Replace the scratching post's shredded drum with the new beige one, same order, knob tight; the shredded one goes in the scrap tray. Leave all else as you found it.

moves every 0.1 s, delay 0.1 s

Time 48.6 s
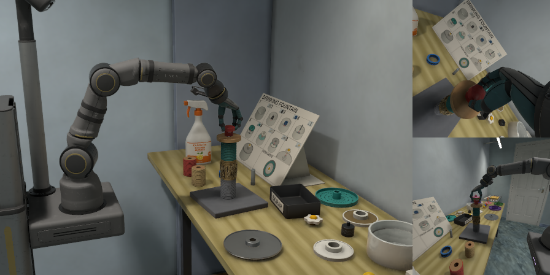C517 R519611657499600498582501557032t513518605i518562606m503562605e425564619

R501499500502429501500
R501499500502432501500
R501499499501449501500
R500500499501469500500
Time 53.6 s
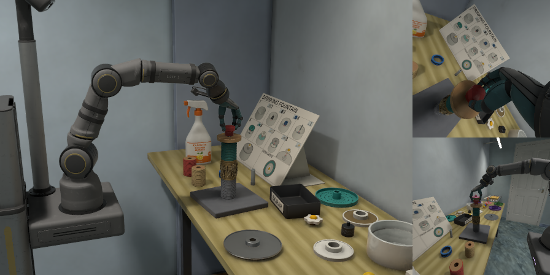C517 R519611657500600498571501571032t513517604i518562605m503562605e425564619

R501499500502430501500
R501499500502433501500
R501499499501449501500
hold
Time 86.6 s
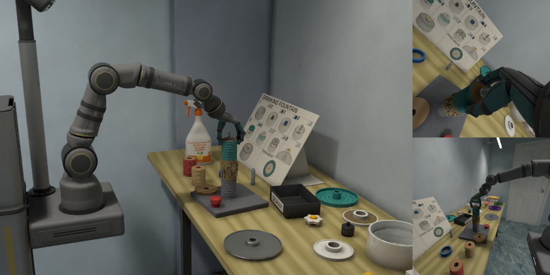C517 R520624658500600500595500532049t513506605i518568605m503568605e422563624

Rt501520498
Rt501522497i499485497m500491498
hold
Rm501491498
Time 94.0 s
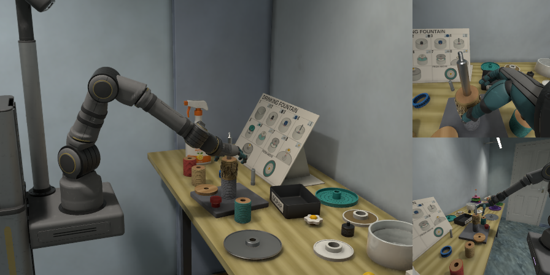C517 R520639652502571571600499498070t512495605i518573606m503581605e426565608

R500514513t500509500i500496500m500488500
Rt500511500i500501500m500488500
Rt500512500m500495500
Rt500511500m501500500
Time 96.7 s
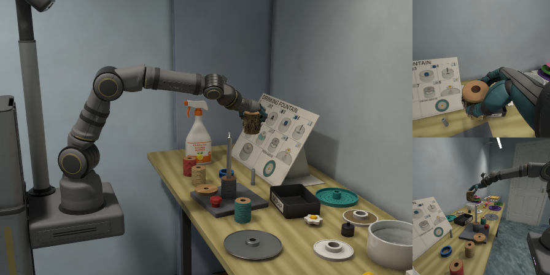C517 R541603653515571569597500478048t512507605i518567605m503567605e430566614

R555556488500513499500
R553558488500513499500
R550560488500512500500
R547562489500512500500
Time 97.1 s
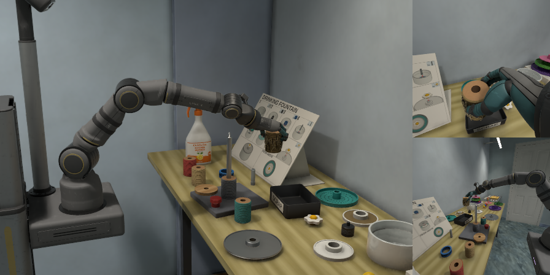C517 R559619649525571566593500464048t512507605i518567605m503567605e445576615

R541566490500513500500t503521498
R532570492500513499500
R521574495500512499500
R512573497500509499500
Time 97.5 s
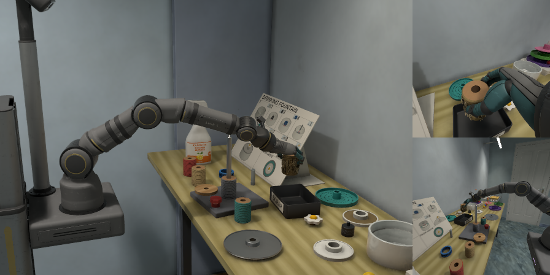C517 R572638646533571562588501453048t513507605i518567605m503567605e456590619

R505566498
R502554498500503500500
R500539499
R500526499
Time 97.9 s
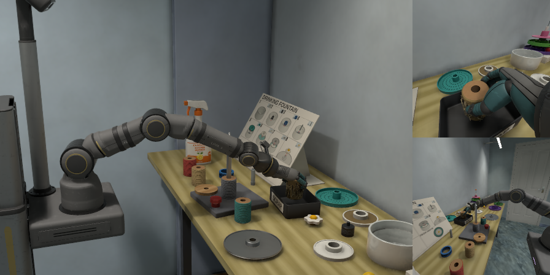C517 R575659645538571560584500446048t513507605i518567605m503567605e461600621

hold
hold
Rt500521497m500492499
R499500500
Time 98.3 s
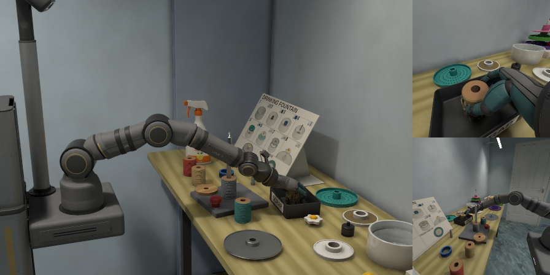C517 R576665645539571559584500446048t513507605i518567605m503567605e463603621

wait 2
Rt500513499i500492499m500495499
R500499500t500502500i500499500m500499500
Rt500499500i500501500m500501500
R500497499t500499500i500502500m500502500
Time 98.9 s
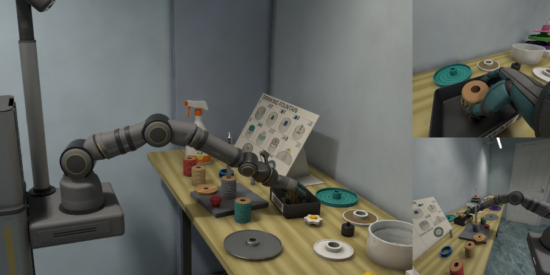C517 R575665645539571559584500446050t512505604i518567605m503567605e463603621

R499491497t500499500i500502500m500502500
R497481494t500498500i500503500m500503500
R493466490500499500500t501494500i500509500m500509500
R488454486500498500500t500489500i500514500m500514500
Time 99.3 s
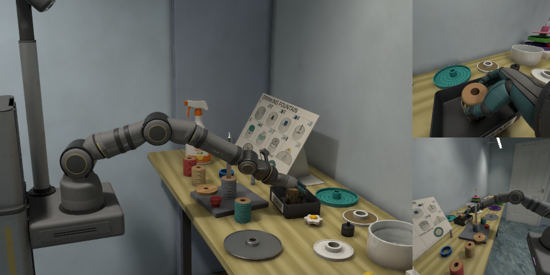C517 R575662644539571559584500446055t512503605i518571605m503570605e462602620

R475450483500495500500t500486498i500513500m500517500
R461453482500491500500t500484495i500516496m500518497
R446463484500488500500t499485493i500516493m500517494
R436471487500486500500t499490495
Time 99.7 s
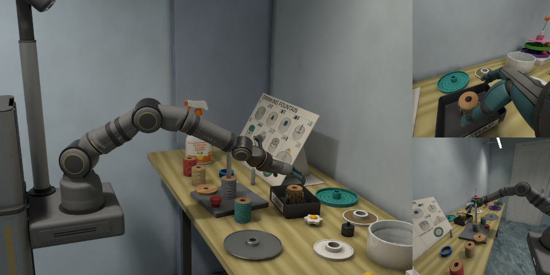C517 R567648639536571561586500450081t513487602i518589604m503591604e456590614

R430477490500486500500t500495497
R428480491499486500500t501499499
R427482493499486500500
R427484495499485501500
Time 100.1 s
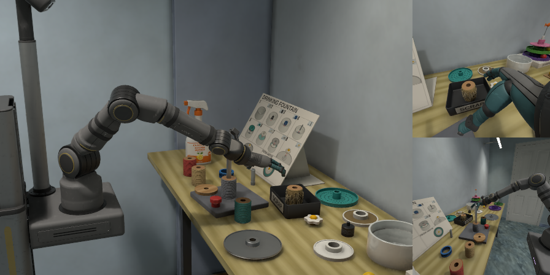C517 R549642636528570565592500460081t512480598i518599599m503599600e442577598

R427485499500484501500
R427487503500483501500
R428490510501482500500
R430494518501481500500
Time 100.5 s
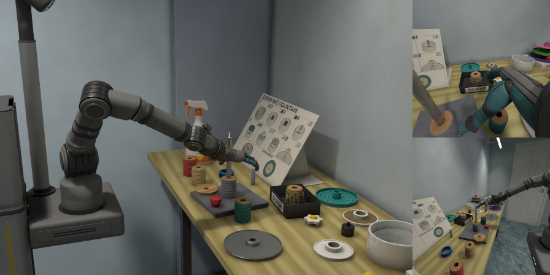C517 R524636635516571568597500477081t513480598i518599599m503600600e425572586

R435499529501480500500
R442504539500478501500
R452510550500478501500
R462515558500478501500
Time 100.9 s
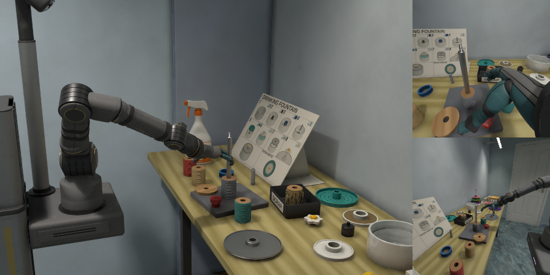C517 R503636644502571570600499498081t513480598i518599599m503600600e412572579

R473520564501480500500
R482523567501481500500
R491526569501483500500
R498527569500485500500
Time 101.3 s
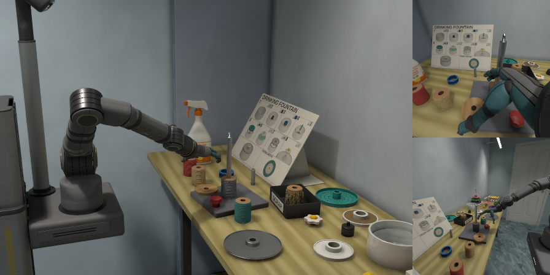C517 R494642663487571569598500519081t513480598i518599599m503600600e420575578

R503527566500487500500
R506526561500488500500
R506521550500491500500
R506516538500493500500
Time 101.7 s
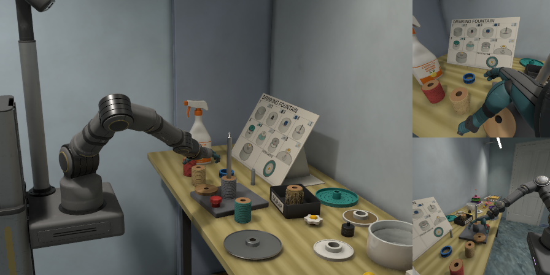C517 R494651683476571567594500534081t513480598i518599599m503600600e438581585

R504510523
hold
hold
hold
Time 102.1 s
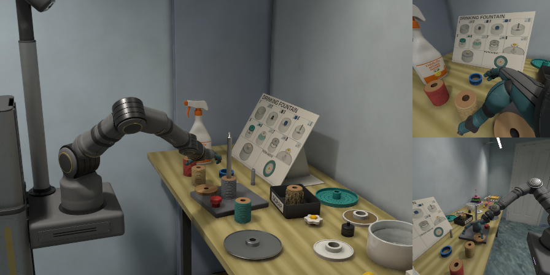C517 R495654690473571566593500538081t513480598i518599599m503600600e446584591

hold
hold
hold
R500499500
R500498499
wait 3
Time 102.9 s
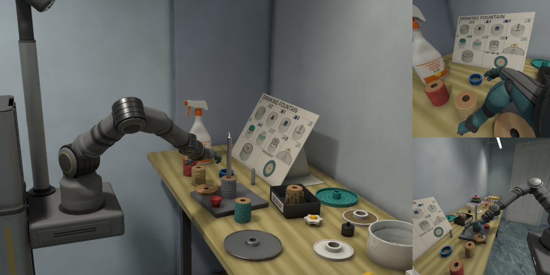C517 R495654690473571566593500538081t513480598i518599599m503600600e446584592

hold
R500507504t500505503i500494504m500494504
R499514509t500511505i500489506m500488505
R496525515t500511506i500487506m500487505
R494531519i500486503m500488502
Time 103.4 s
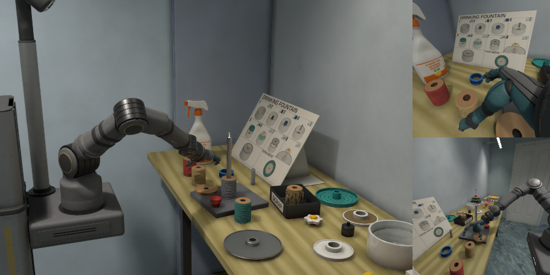C517 R495656692473571566593500538081t513486601i518592603m503592604e447585592

R493530519i500490502m500490501
R494525516t500507501i500490500m500488500
R496516510t500509501i500489500m500488500
Ri500489500m500488500
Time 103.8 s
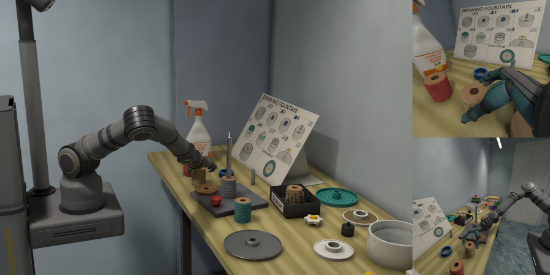C517 R493665697473570566593500538070t513495604i518577606m503577605e453591595

Rt500510500i500488500m500488500
Rt500511500i500495500m500495500
Rt500511500i500495500m500495500
Rt500502500m500498499
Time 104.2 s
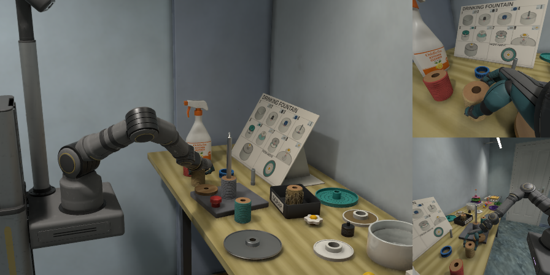C517 R493666698473571566593500538050t513504605i518567606m503567605e454592596

Rt500508500i499491499m500495499
Rt501517499i499486497m500492498
Rt501520499
Rt501522498i500486497m501492498
hold
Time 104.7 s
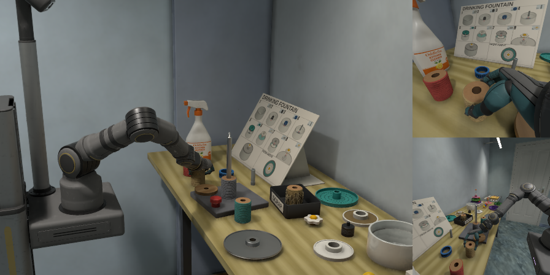C517 R493666698473571566593500538048t513504605i518564605m503565605e454592596

hold
R500491500
R501480499
R502464498500502500500
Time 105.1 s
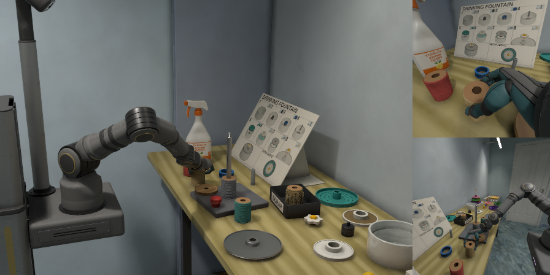C517 R493665698473571566593500538047t512505605i519564605m504565605e454592596

R504451495500504500500
R508441490500506500500
R512436484500508500500
R516435479500508500500
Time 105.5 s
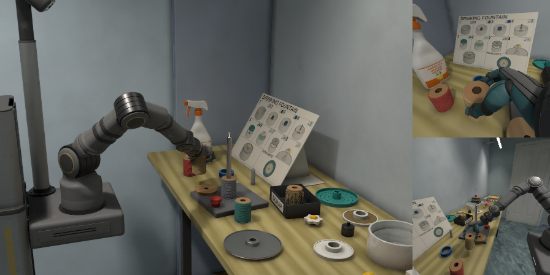C517 R494651696476571567594500534047t512505605i519564605m504565605e447582597

R519435476500507500500
R520436474500506500500t503522498
R522437473500506500500e466480503
R522438471500506500500e470484503
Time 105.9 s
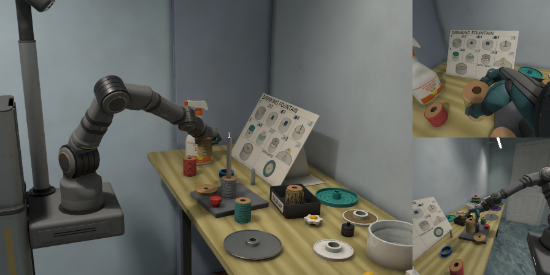C517 R500631689481571568596500527047t513505605i519564605m504565605e433571599

R523439469500506500500e474487504
R524440467500507500500
R525442465501508500500
R526446461501510500500
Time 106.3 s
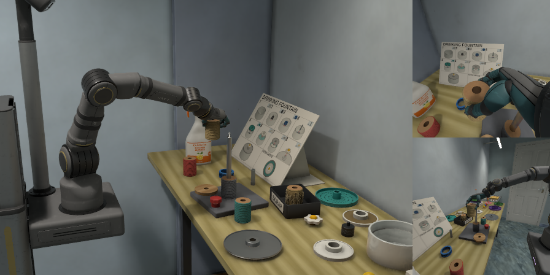C517 R507612680486571569598500520047t514505605i519564605m504565605e424566600

R527451458500511500500
R527463454500512500500
R525477453500513500500
R520493459500511500500
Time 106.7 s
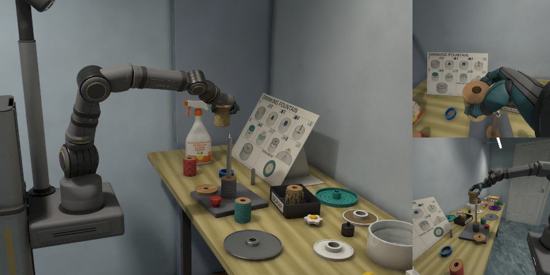C517 R516598667494571570600500508047t514505605i519564605m504565605e420564602

R514503468500509500500
R508506481
R504505490500503500500
hold
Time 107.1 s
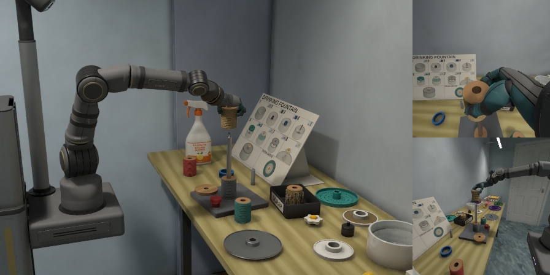C517 R520598657501571571600500499047t514505605i519564605m504565605e418564601

hold
hold
R501508500498500500500
R501515501497500500500t500522498m500492499
R501523501
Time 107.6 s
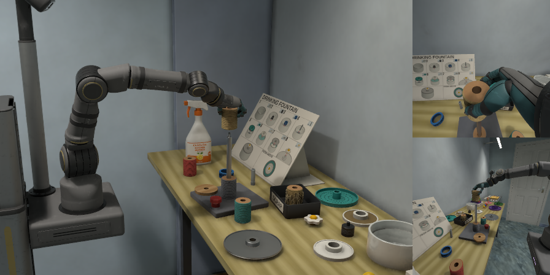C517 R521598657501571570600500498047t514505605i519564605m504565605e418564601

R501527501
R501530500
R500535500
R500545500
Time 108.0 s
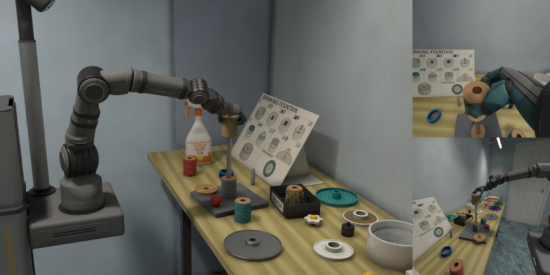C517 R521606657501573569600500498047t513505605i519564605m503565606e420564600

R500556500
R501566499
R501570499
R500565500
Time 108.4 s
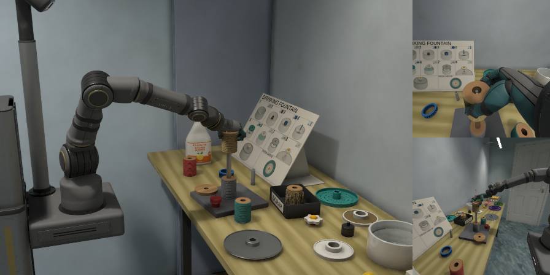C517 R521619657501573569600500498047t513505605i519564605m503565606e424567595

R500555500
R500541500
R500528500
R500516500
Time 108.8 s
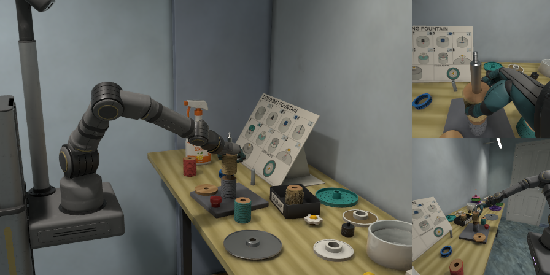C517 R521640657501572569600500498047t513505605i519564605m503565606e432574589

hold
hold
hold
Rt501516499i499490498m500494498
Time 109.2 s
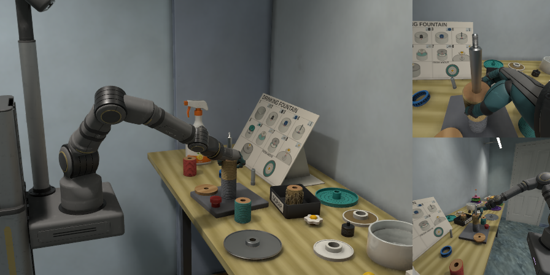C517 R521644657501572569600500498047t513505605i519564605m504565605e434576588

R501500499t500506500i499497500m500498500
Rt500499500i500501500m500501500
R500499498t499499500i500501500m500502500
R500494493t499499500i500502500m500502500
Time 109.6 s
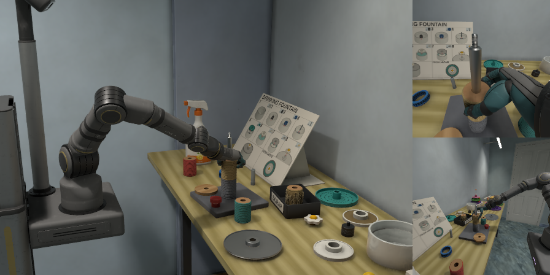C517 R521644657501573569600500498050t514503605i519565605m504565605e434576588

R500486486t499498500i500502500m500503500
R500473475499500500500t500495500i500507500m500507500
R500464467496500500500t499489499i500517499m500515500
R501465464490499500500t500487498i499519500m500518500
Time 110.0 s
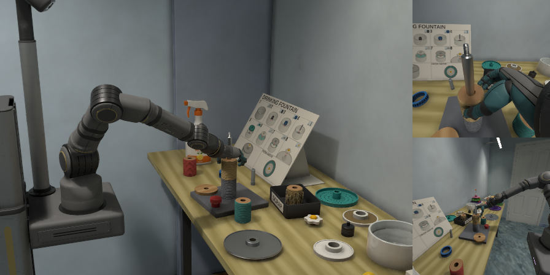C517 R521639652501573569600500498060t513499605i519570605m503571606e431575587

R502473466483499501500t500485494i499518497m500519498
R505489470478499500500t500485493i499516494m500518495
R507503472475499500500t500488493i500512494m500513494
R509516475474499500500t498495497
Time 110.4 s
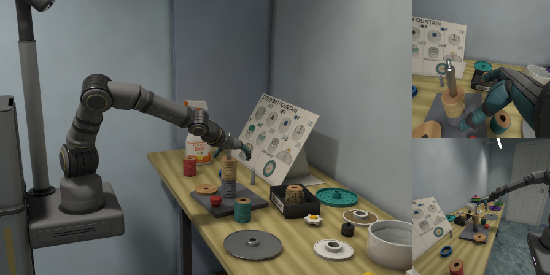C517 R521632642501583555600500499081t513480599i518594602m503594603e424568593

R510523476473498500500t500500499i500503498
R512528475473498500500t500503501
R513530473473498500500
R514531471474499500500
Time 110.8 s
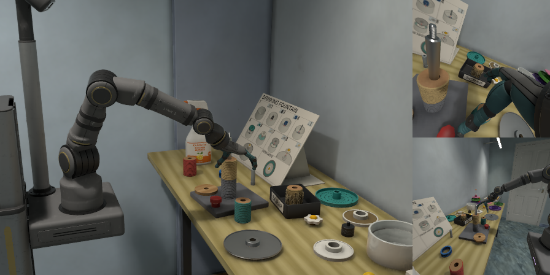C517 R524638634500594534600500501081t513479597i518599599m503599600e426567601

R514530470476499499500
R512525473480499499500
R509519478485499499500
R506512486490499500500
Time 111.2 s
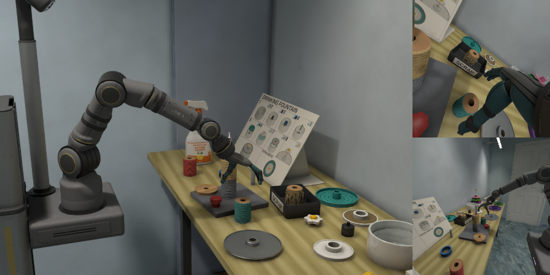C517 R528649624500600506600500503081t513480598i518599599m503599599e432568606

R503506493495500500500
hold
hold
hold
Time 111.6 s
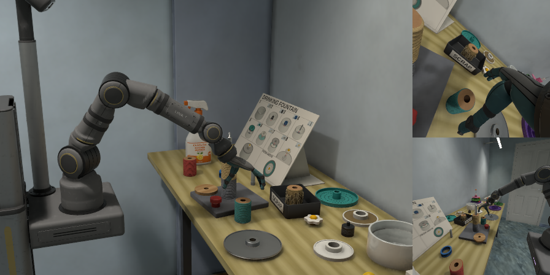C517 R530651621500600500600500503081t513480598i518599599m503599599e434569607

R500507500t500502501i500497502m500498502
R501515500t500507505i500492505m500492505
R501527500t500511506i500488506m500488505
R502533500i500487505m500487504
R501533500t500509503i500488503m500489502
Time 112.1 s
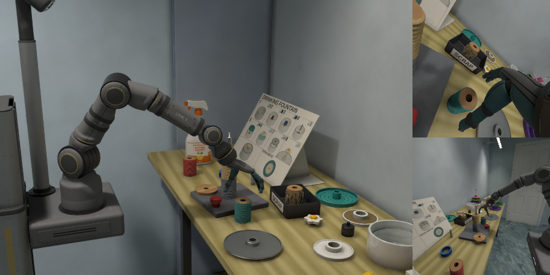C517 R530654621500600500600500503081t513485602i518592603m503592604e435570608

R501527500t500512502i500491501m500490501
R500517500i500489500m500488500
R500508500500499500500t500506500i500489500m500489500
Rt500507500i500489500m500488500
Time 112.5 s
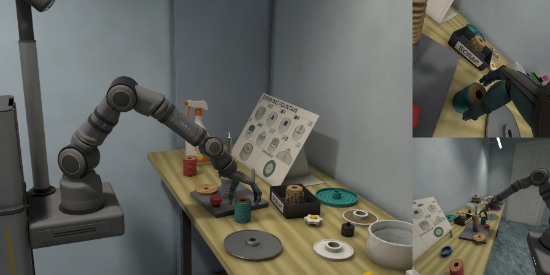C517 R530663621500600500600500503070t513497605i518579606m503580606e439572609

R500501500t500510500i500489500m500489500
R500500500t500510500i500496500m500495500
Rt500498500m500499500
Rt500506500i500495499m500498499
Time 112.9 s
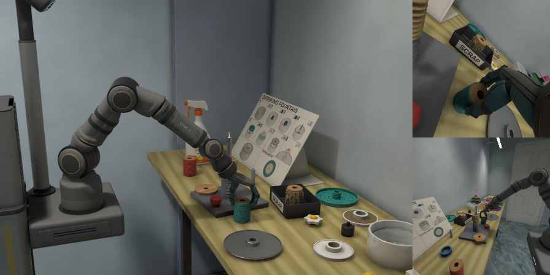C517 R530664621500600500600500504050t513505605i518567606m503566606e440573609

Rt501514499i499489498m500494498
Rt501521498i499487498m500493498
hold
Rt501521498i500486498m500492499
